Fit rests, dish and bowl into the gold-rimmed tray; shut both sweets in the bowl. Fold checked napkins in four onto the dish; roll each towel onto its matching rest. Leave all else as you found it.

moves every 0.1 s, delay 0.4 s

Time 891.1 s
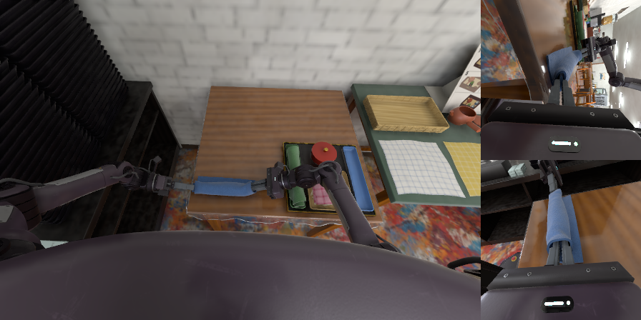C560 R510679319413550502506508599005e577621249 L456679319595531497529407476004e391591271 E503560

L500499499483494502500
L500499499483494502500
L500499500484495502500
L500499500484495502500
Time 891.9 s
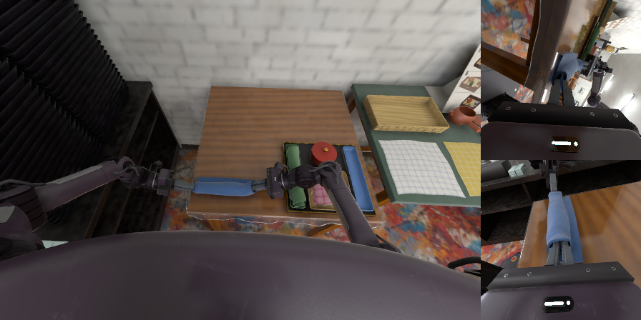C560 R510679319413550502506508599005e577621249 L456679319594534495534409526004e392592271 E503560

L500499499483493502500
L499499500483493502500
L499499499484494501500
L500499499484494501500
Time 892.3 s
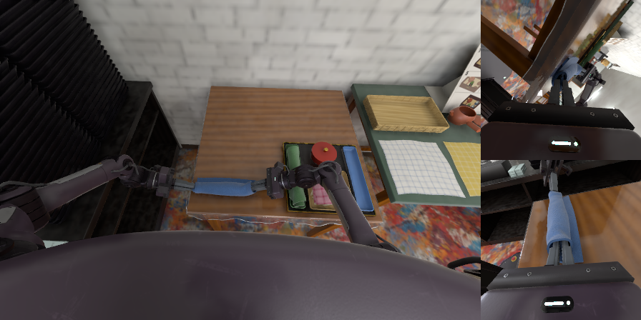C560 R510679319413550502506508599005e577621249 L456678319594535495532420551004e393593270 E503560

L500499500484494502500
L499499500484494502500
L499499499483493502500
L499500499483493502500
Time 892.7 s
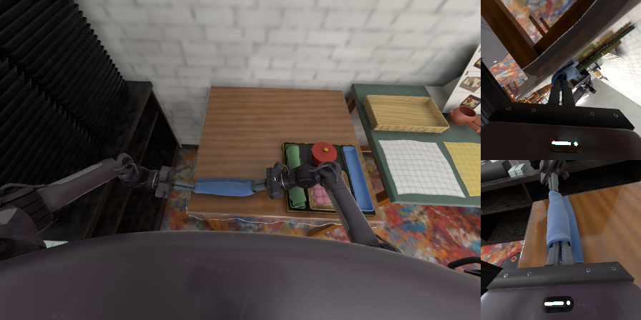C560 R510679319413550502506508599005e577621249 L456678320594535495527436572004e393594270 E503560

L499500499484494502500
L499499499484494502500
L499499499483494503500
L499500500484494503500
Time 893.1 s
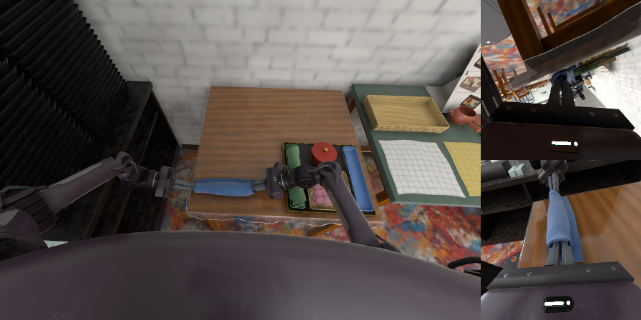C560 R510679319413550502506508599005e577621249 L456678320593536496520457588004e394595269 E503560

L499500499488495502500
L499500499492496501500
L499500498495498501500
hold
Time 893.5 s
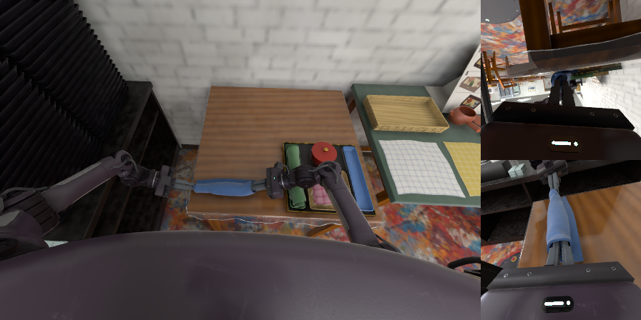C560 R510679319413550502506508599005e577621249 L456678320593537495513481597004e395597269 E503560

hold
hold
hold
R502500499 L501500499
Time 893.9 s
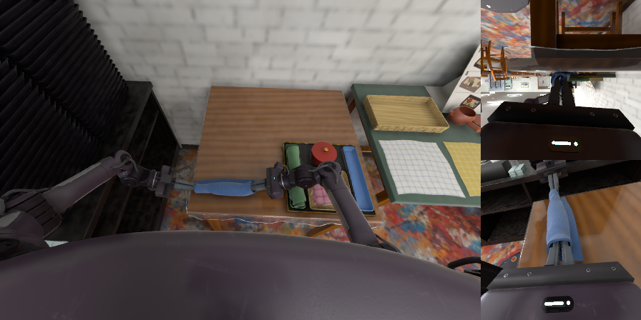C560 R510679319413550502506508599005e577621249 L456678320593537495508492599004e395597269 E503560

R502501499 L502501499
hold
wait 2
R502499499500500500510
R502499499500500500506
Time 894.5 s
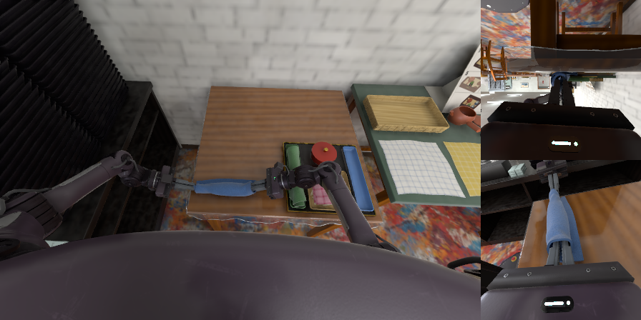C560 R510679319413550502506508599005e577621249 L456679320593537495508492599004e396598269 E503560

hold
hold
hold
hold
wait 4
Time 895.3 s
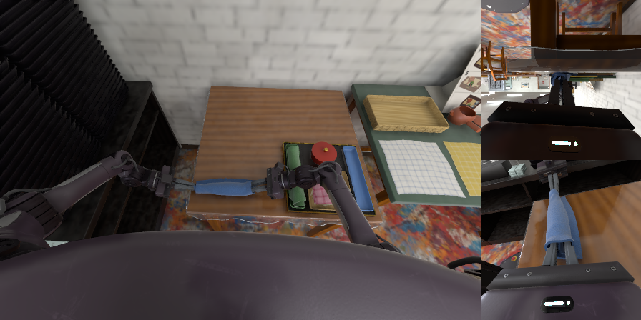C560 R510679319413550502506508599011e577621249 L456679320593537495508492599004e396598269 E503560

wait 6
R503500499
R505500499501500500500
R507499499502499500500
R508498499502499500500
R509497499502499499500
R508497499503498498500e509496501
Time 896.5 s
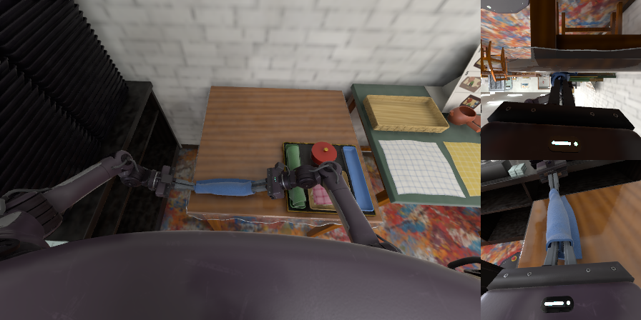C560 R511679319413550502506508599011e578621249 L456679320593537495508492599004e396597269 E503560

R508496499503498498500e511495502
R508495499503498498500e511496501
R507495498503498497500
R507495499503498497500
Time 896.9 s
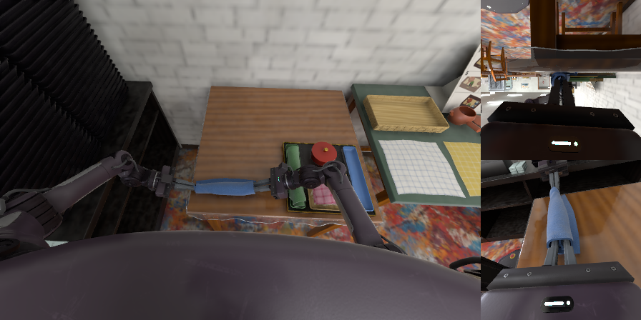C560 R514678319414551502505505600011e579621249 L456679320593537495508492599004e395598269 E503560

R505494499504497497500
R505493499504497496500e510496501
R504493499504497495500e512495501
R504493499504497496500e510495501
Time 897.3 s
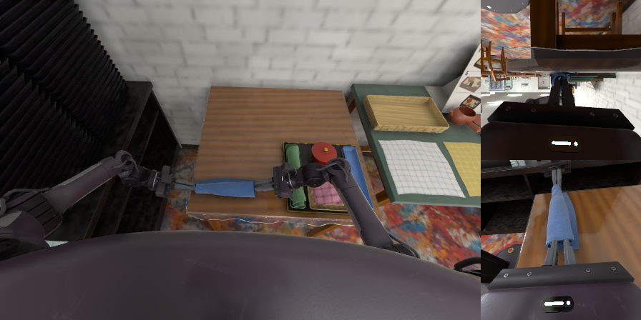C560 R517677319416554502502500600011e584620248 L456679320593537495508492599004e396598269 E503560

R503494499503498497500e507496501
R502495499502498498500
R501498499501499499500
hold
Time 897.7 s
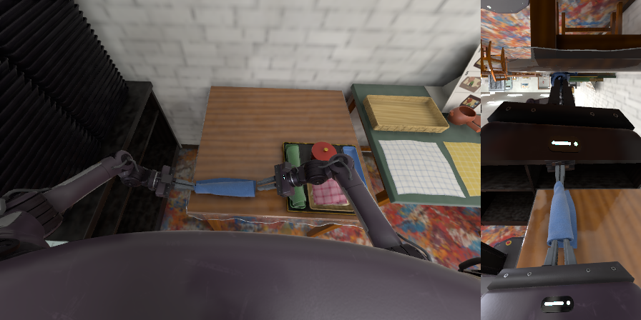C560 R519674319419559501497494600011e588618247 L456679320593537495508492599004e395598269 E503560

hold
R500499499
hold
hold
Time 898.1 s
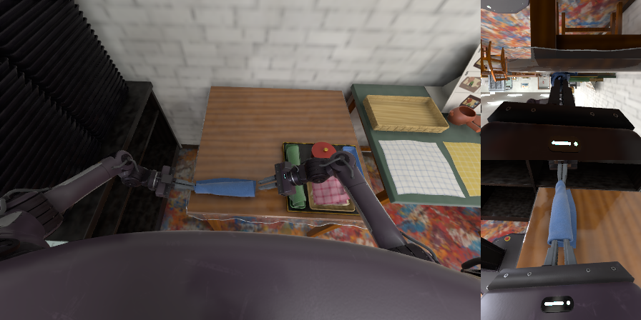C560 R520673319421561501495491599011e590617248 L456679320593537495508492599004e396598269 E503560

R501496499503498499519
R501492498507495498500
R502489498510493497500
R503486498512491496500e512494501
R503485498512490496500e517490504
R503485498512490496500e514491504
R503485498512491495500e510493502
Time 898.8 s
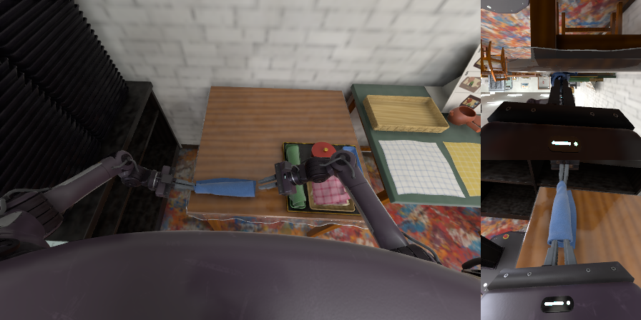C560 R520671318422562502491487599011e591617247 L456679320593537495508492599004e396598269 E503560

R502485498511491496500e512492504
R501488498509492497500e512491506
R502492499509492498500e510492505
R501496499517484498500e508493505
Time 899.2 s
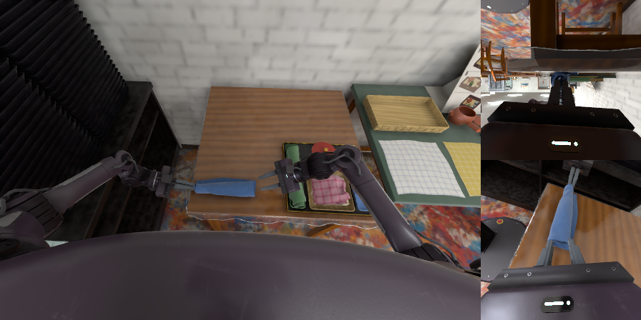C560 R521665318426567502476470592030e597614247 L456679320593537495508492599004e396598269 E503560

R500498499526474498500
R500499499530470498500
R500499499531469499500
R501500499531469499500
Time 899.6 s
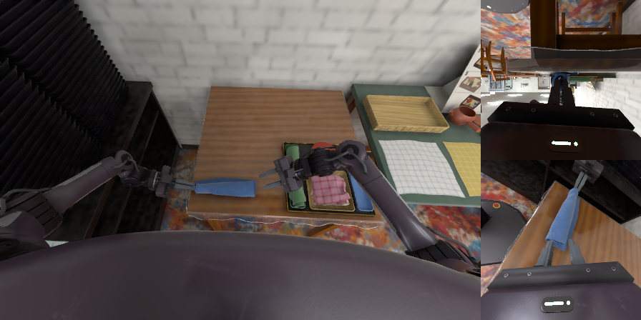C560 R522660318429570504463458583030e602610248 L456679320593537495508492599004e396598269 E503560

R501500500531469498500
R501499499531469498500
R500499499531469499500
R500500499531469499500
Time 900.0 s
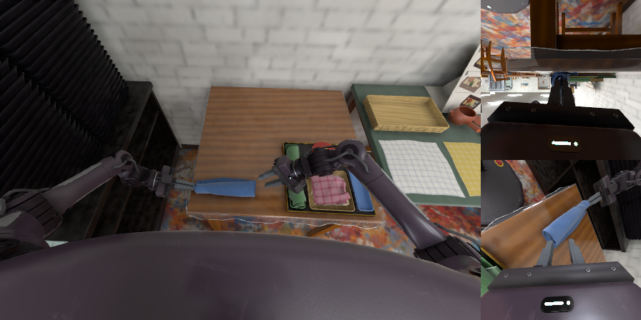C560 R521660317429571504435433536030e605607250 L456679320593537495508492599004e395597269 E503560

R501500499531469498500
R501499499532469498500
R500499499532469498500
R500499499531469498500
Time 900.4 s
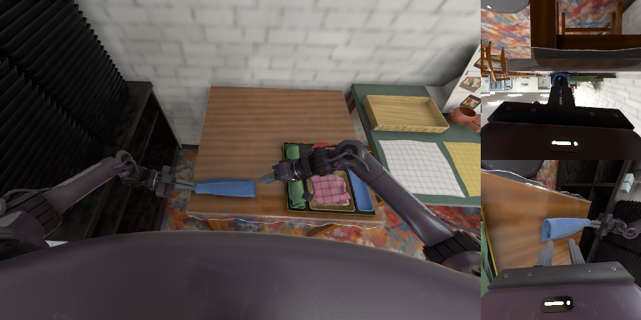C560 R522660318429570504432433470030e608604252 L456679320593537495508492599004e395597269 E503560

R501499499531468498500
R500499499531469499500
R500500499531469499500
R501500499532469498500
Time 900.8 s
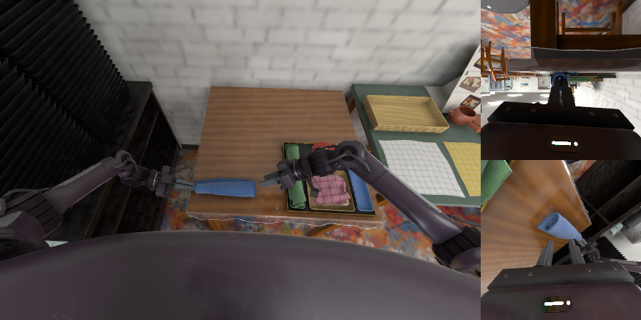C560 R522660317429571504458463417030e611600253 L456679320593537495508492599004e395597269 E503560

R501499500532469498500
R500499499531469498500
R500500499531469498500
R500500499531469499500
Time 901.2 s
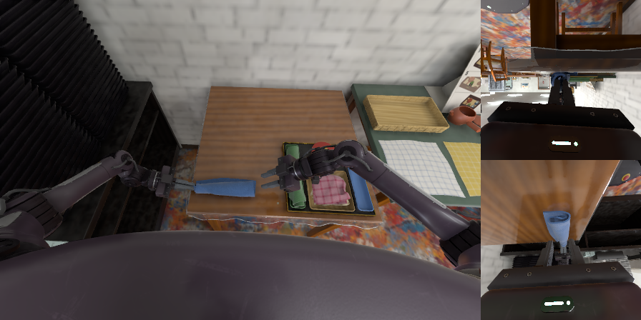C560 R522660318429571504509514401030e614596255 L456679320593537495508492599004e395597269 E503560

R500499499531468499500
R501499500532469498500
R501499500532469498500
R500499499531469498500
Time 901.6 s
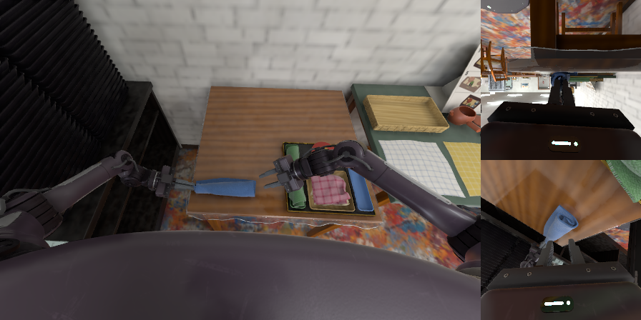C560 R522660318430571504546550427030e615594257 L456679320593537495508492599004e395597269 E503560

R500499499531469499500
R500500498531469499500
R500500499531469498500
R500499499531469498500
